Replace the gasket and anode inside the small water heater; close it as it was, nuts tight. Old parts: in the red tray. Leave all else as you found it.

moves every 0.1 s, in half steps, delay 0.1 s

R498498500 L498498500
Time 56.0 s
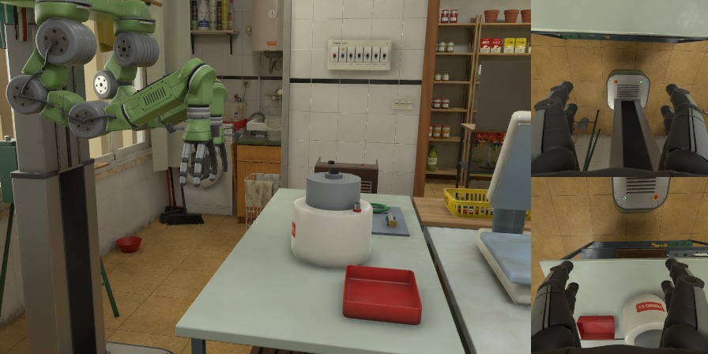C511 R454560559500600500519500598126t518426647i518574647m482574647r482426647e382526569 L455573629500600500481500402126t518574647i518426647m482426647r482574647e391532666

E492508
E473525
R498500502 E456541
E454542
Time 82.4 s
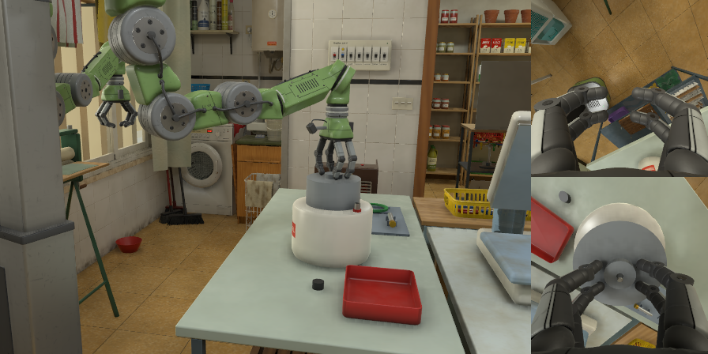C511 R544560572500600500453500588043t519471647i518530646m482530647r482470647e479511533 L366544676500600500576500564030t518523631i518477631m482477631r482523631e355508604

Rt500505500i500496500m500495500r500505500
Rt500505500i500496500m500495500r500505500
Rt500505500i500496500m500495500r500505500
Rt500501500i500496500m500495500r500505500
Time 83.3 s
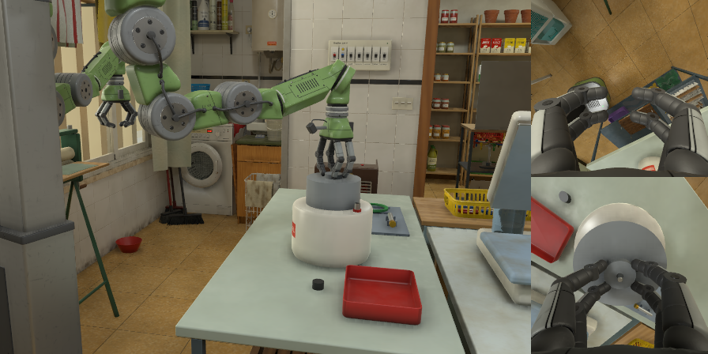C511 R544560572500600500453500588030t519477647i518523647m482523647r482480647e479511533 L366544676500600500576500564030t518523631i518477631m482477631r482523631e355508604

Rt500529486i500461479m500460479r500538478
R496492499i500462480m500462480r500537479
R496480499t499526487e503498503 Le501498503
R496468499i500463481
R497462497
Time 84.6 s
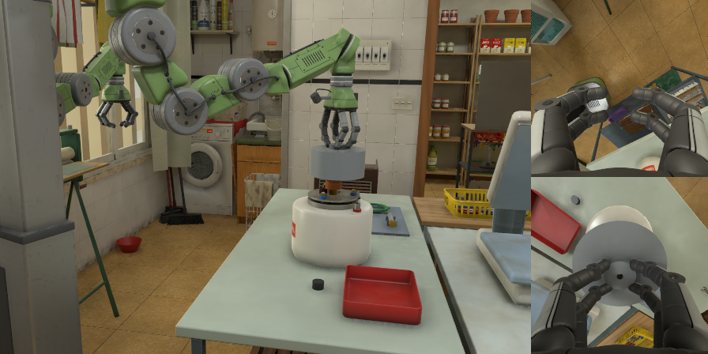C511 R547537575500600500453500588025t520480645i518521646m482520646r482481646e484494536 L366544676500600500576500564030t518523631i518477631m482477631r482523631e355508604

R479470552500488500500
R458486572501482498500
R440496587501478498500
R431498592502478501500
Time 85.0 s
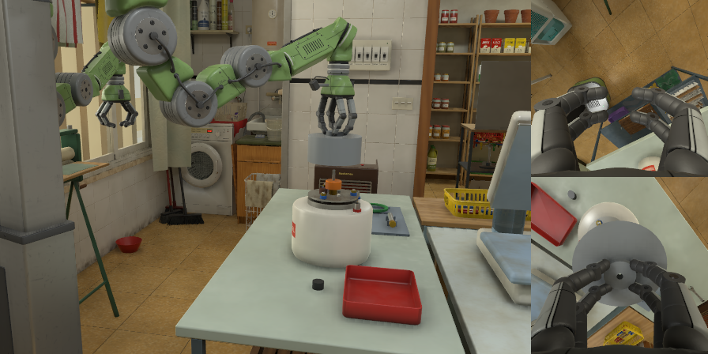C511 R544532585500600500446500584025t520480645i518521646m482520646r482481646e483491541 L366544676500600500576500564030t518523631i518477631m482477631r482523631e355508604

R426504590502476501500
R424520583500476500500
R431546569500480500500
R445572555502484501500
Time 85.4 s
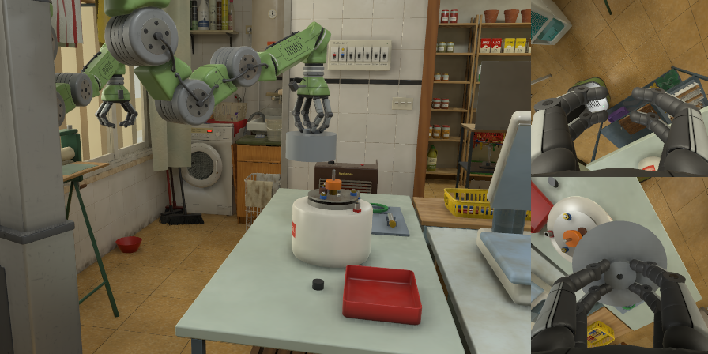C511 R527536607500600500431500572025t520480645i518521646m482520646r482481646e475493552 L366544676500600500576500564030t518523631i518477631m482477631r482523631e355508604

R456594542502488501500
R461604533502490501500
R465606526502490501500
R469602521503492499500
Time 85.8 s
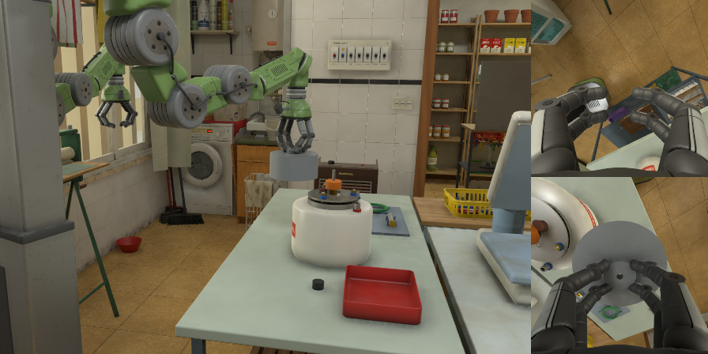C511 R517556616500600500424500566025t520480645i518521646m482520646r482481646e470507555 L366544676500600500576500564030t518523631i518477631m482477631r482523631e355508604

R475592517501494498500
R483578511501496498500
R490564505
R493554502502498501500
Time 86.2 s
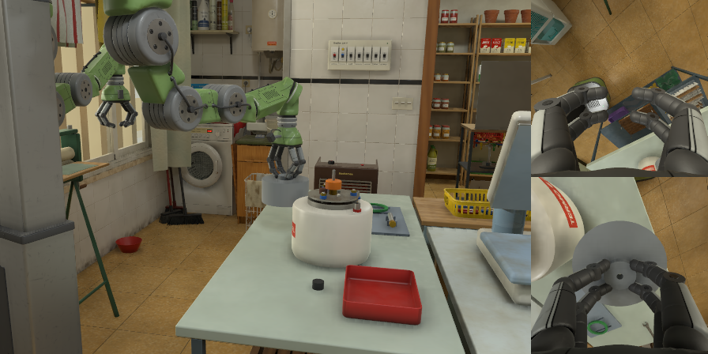C511 R513573620500600500422500562025t520480645i518521646m482520646r482481646e468514556 L366544676500600500576500564030t518523631i518477631m482477631r482523631e355508604

R496552499
R499552497
R499550497
R499550497
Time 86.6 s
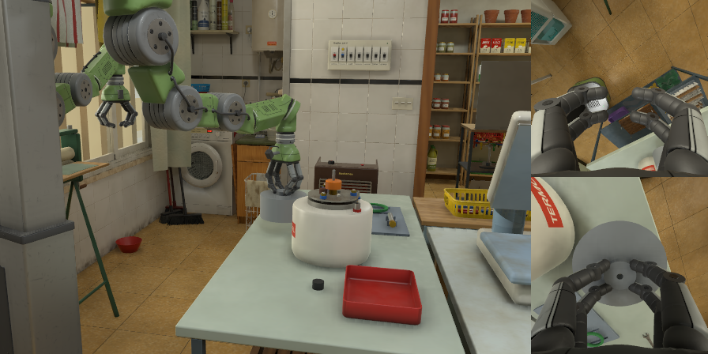C511 R512586621500600500421500562025t520480645i518521646m482520646r482481646e468519557 L366544676500600500576500564030t518523631i518477631m482477631r482523631e355508604

R499546497
R499536497
R499522497
R499508497
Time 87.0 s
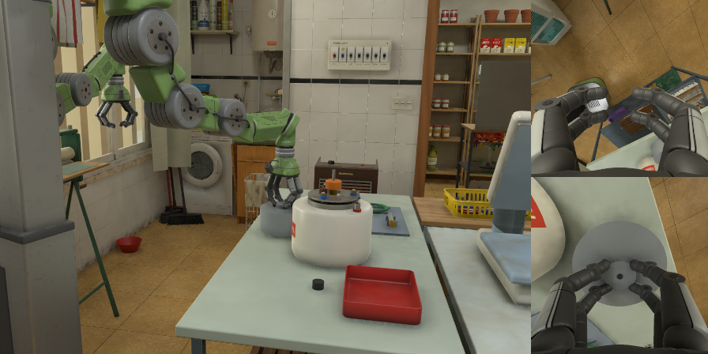C511 R512596621500600500421500562025t520480645i518521646m482520646r482481646e468523557 L366544676500600500576500564030t518523631i518477631m482477631r482523631e355508604

hold
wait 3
R499498497t499519492i500471487m500471486r500529486
Rt500507498i500490497m500489497r500510497
Rt500499500i500501500m500501500r500499500
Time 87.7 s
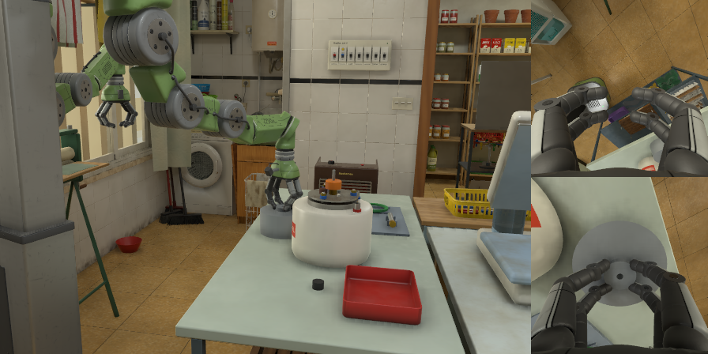C511 R512597621500600500421500562025t520480645i518522646m482520646r482481646e468523557 L366544676500600500576500564030t518523631i518477631m482477631r482523631e355508604

Rt500499500i500501500m500501500r500499500
Rt499499500i500501500m500501500r500499500
Rt499499500i500501500m500501500r500499500
Rt499495500i500505500m500505500r500493500
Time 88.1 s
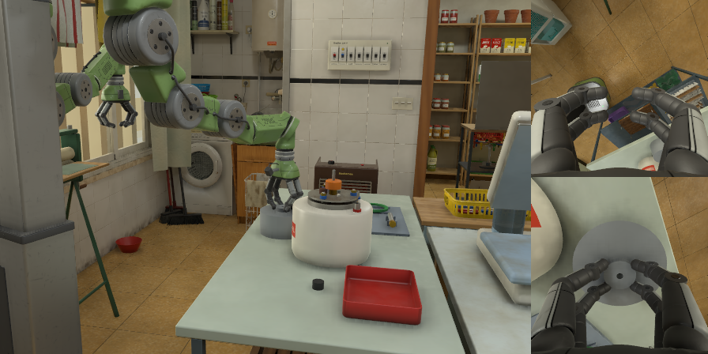C511 R512597621500600500421500562030t520477646i518524646m482523646r482479646e468523557 L366544676500600500576500564030t518523631i518477631m482477631r482523631e355508604

Rt499487500i500513500m500513500r500485500
Rt499484500i500513500m500515500r500485500
Rt499491500i500507500m500509500r500491500
Rt499498500m500503500r500497500
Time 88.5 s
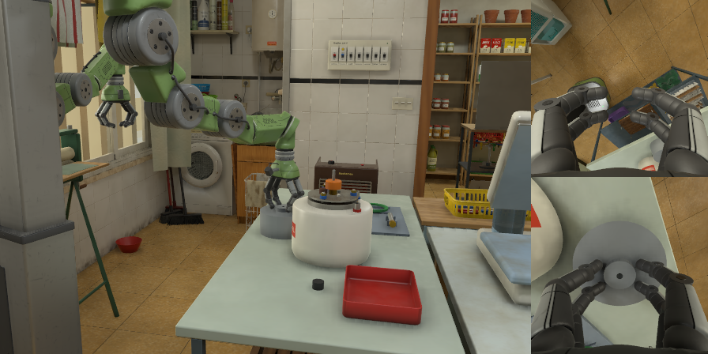C511 R512597621500600500421500562051t519466646i518533646m482533647r482467646e468523557 L366544676500600500576500564030t518523631i518477631m482477631r482523631e355508604

Rm500499500
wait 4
R499494497
R499478496
R502456494
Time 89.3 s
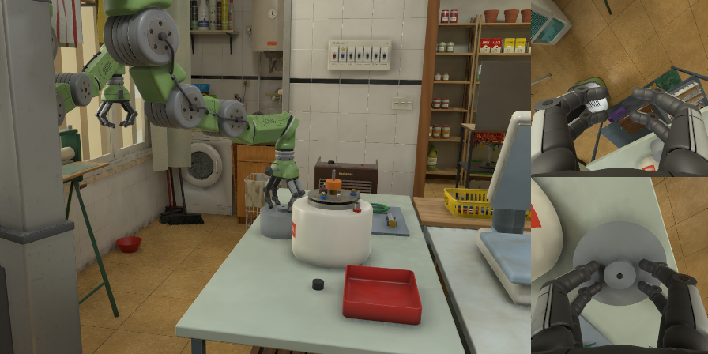C511 R512596621500600500421500562055t518464646i518536646m482536647r482464646e468522557 L366544676500600500576500564030t518523631i518477631m482477631r482523631e355508604

R508438488500502500500
R515428482500504500500
R522414474500506500500
R526404469500508500500
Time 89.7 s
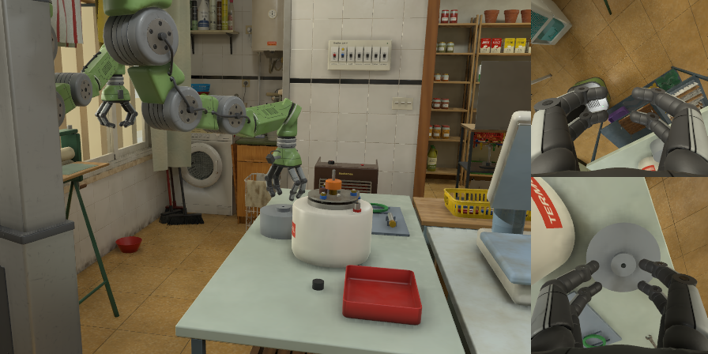C511 R514585619500600501422500563055t518464646i518536646m482536647r482464646e468520555 L366544676500600500576500564030t518523631i518477631m482477631r482523631e355508604

R530400464497510501500
R534400459497510501500
R539404450499512502500
R544416441499514502500
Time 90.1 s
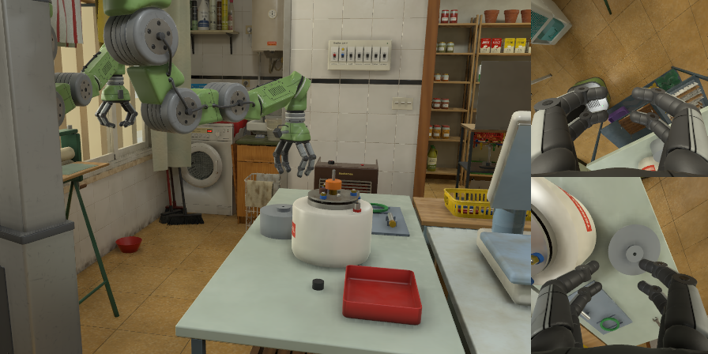C511 R521562611500600501427500569055t518464646i518536646m482536647r482464646e472508550 L366544676500600500576500564030t518523631i518477631m482477631r482523631e355508604

R554444426498518499500
R559470411498522499500
R558490402499524502500
R554498402499524502500
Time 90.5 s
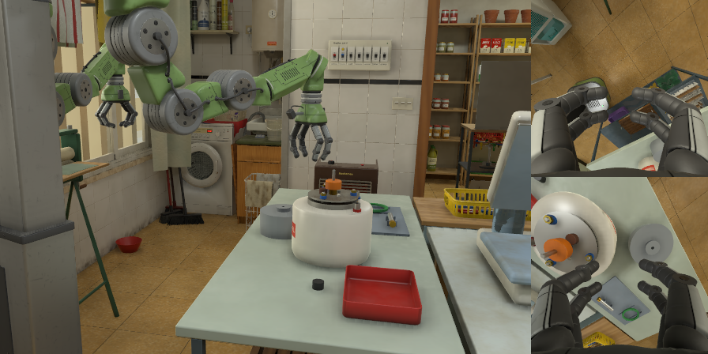C511 R533552595500600501438500578055t518464646i518536646m482536647r482464646e476504542 L366544676500600500576500564030t518523631i518477631m482477631r482523631e355508604

R547500410498522499500
R536498423498518499500
R524498438498514499500
R516498455500510500500
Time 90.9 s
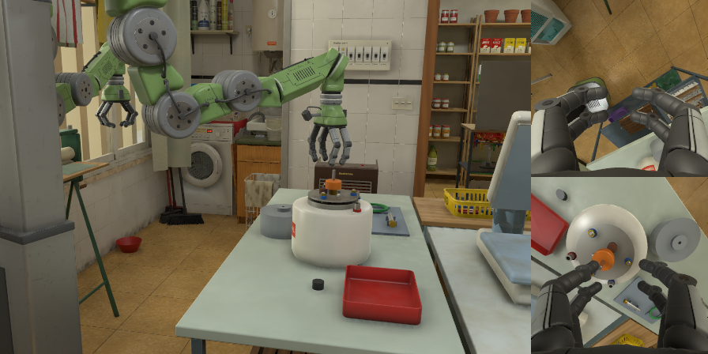C511 R542552577500600500450500587055t518464646i518536646m482536647r482464646e479505534 L366544676500600500576500564030t518523631i518477631m482477631r482523631e355508604

R507498475
hold
hold
hold
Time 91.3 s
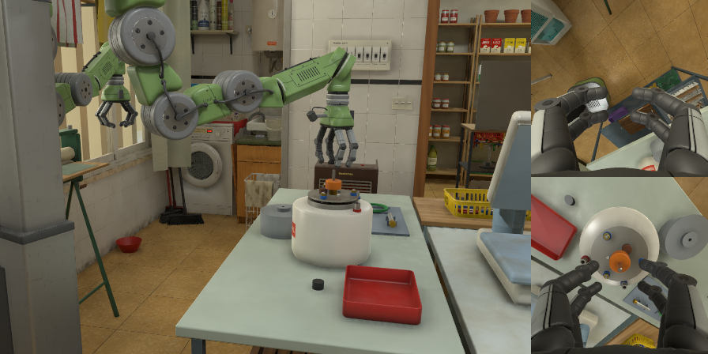C511 R544552572500600501453499588055t518464646i518536646m482536647r482464646e479505533 L366544676500600500576500564030t518523631i518477631m482477631r482523631e355508604

R498516499498500499500
R498534499
R498544499
R498542499
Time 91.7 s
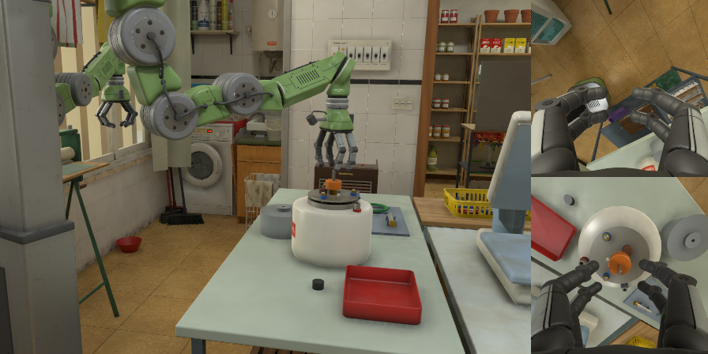C511 R544556573500600499453500588055t518464646i518536646m482536647r482464646e479508533 L366544676500600500576500564030t518523631i518477631m482477631r482523631e355508604

R498538499
R496530499
R497524497
R499522497
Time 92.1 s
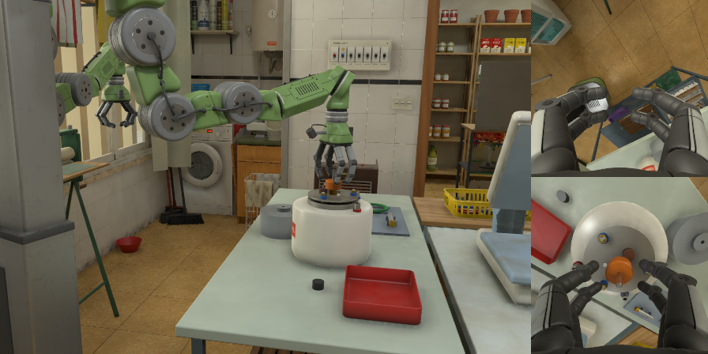C511 R544564573500600499453500588055t518464646i518536646m482536647r482464646e478513533 L366544676500600500576500564030t518523631i518477631m482477631r482523631e355508604

R499512497
hold
hold
hold
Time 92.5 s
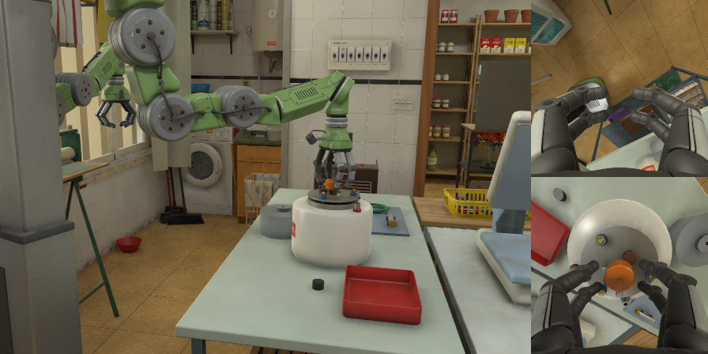C511 R544567573500600500453500588055t518464646i518535646m482536647r482464646e478514532 L366544676500600500576500564030t518523631i518477631m482477631r482523631e355508604

Rt500505500i500495500m500495500r500505500
hold
Rm500495500r500505500
Rt500504500i500495500m500495500r500505500
Rt500504500m500495500r500505500
Rt500504500i500496500m500495500r500505500
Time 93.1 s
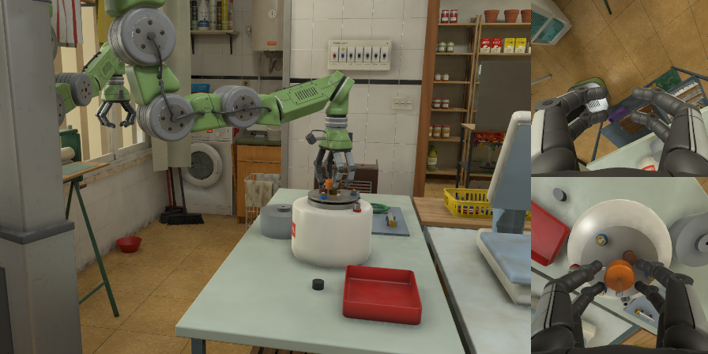C511 R544567573500600499453500588044t518470646i518530646m482530647r482470647e478514532 L366544676500600500576500564030t518523631i518477631m482477631r482523631e355508604

Rt500504500i500496500m500495500r500505500
Rt500504500i500496500m500495500r500505500
Rt500504500i500496500m500495500r500505500
Rt500504500i500496500m500495500r500505500
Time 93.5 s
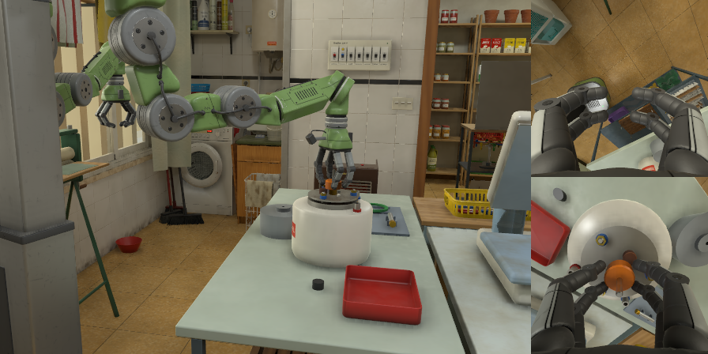C511 R544567573500600499453500588034t518475646i518525646m482524647r482476646e478514532 L366544676500600500576500564030t518523631i518477631m482477631r482523631e355508604

Rt500504500i500496500m500495500r500505500
Rt500504500i500496500m500499500r500501500
Rt500499500i500496500
Rt500511496i500484494m500481493r500518493
Rt500521491i500470486m500467484r500532485
Rt500524490i500468484m500466483r500534483
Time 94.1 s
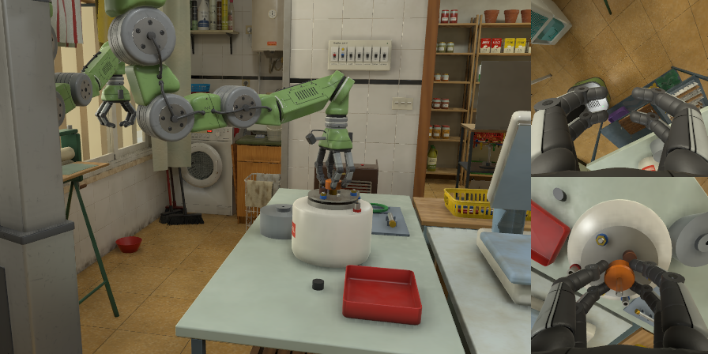C511 R544567573500600499453500588025t518479646i518520646m482520646r482480646e478514532 L366544676500600500576500564030t518523631i518477631m482477631r482523631e355508604

R499492497
R499480497
R498468499t500522489i500468483m500466482r500534482
R498452499t499525488i500463480m500462479r500538479
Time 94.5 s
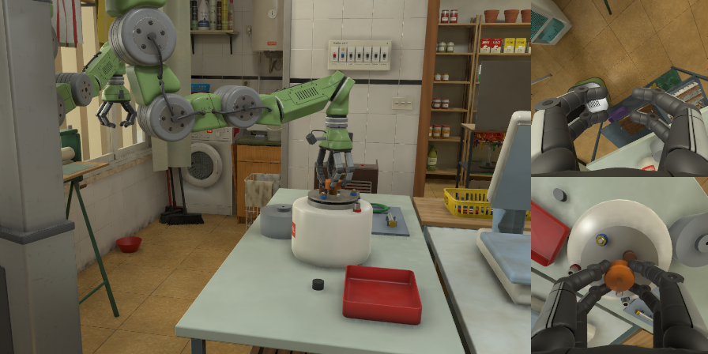C511 R544567573499600499453500588022t519481645i518519646m482519646r482481646e478513532 L366544676500600500576500564030t518523631i518477631m482477631r482523631e355508604

R496438499t499528485i500460476m500459475r500541475
R496444499t499529485i500458475m500457473r500543473
R498446499t499523489i500465481m500463480r500536480
R500444500t499521490i500468483m500466482r500533482
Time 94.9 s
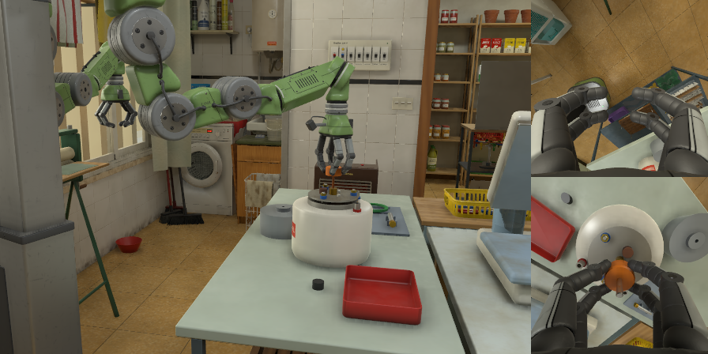C511 R543556572500600500453500588021t519482645i518519645m482518646r482482646e479507533 L365543676500600500576500564030t518523631i518477631m482477631r482523631e355508604

R495450509500498500500t499524488i500464480m500462478r500537479
R487460525500494500500t499527486i500460477m500459475r500541475e502484518
R476476549500488500500t499528485i500458475m500457473r500542473
R466490573500484500500
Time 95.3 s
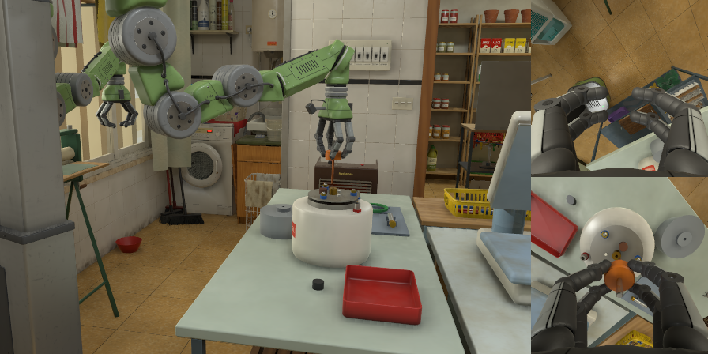C511 R542546577501600500450500587021t519482645i518519645m482518646r482482646e479501536 L366544676500600500576500564030t518523631i518477631m482477631r482523631e355508604

R455496590500480500500
R446500598500476500500
R440502598500476500500t499526487i500461478m500460476r500540476
R435504594502476501500t499521491i500468484m500466482r500533483
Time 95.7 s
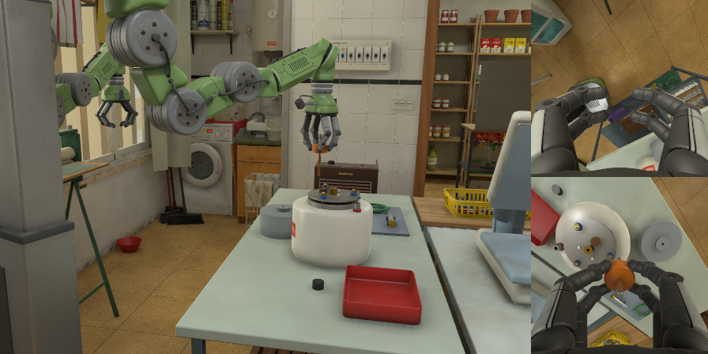C511 R533545596500600499437501578021t519482645i518519645m482518646r482482646e476499547 L366544676500600500576500564030t518523631i518477631m482477631r482523631e355508604

R433516587502478501500t499520491i500469484m500467483r500532483
R434538578502480501500t499522490i500466482m500464480r500535481
R444560563500482500500t499526487i500462478m500461476r500539477
R455574548502486501500t499528485i500458475m500457473r500543473
